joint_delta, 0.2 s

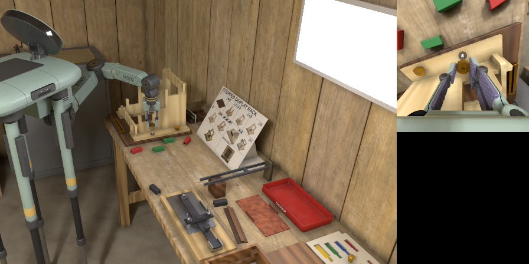R joints -12 108 81 113 76 97 47, 555 -302 99, 12 7 -99, -52 86 -1, 27. Torso joints 609. Base. Camera -982 -1281 1051, 80 37 -48, 44 -90 4

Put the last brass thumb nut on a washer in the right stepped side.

R503491515509513489492490 B500500500
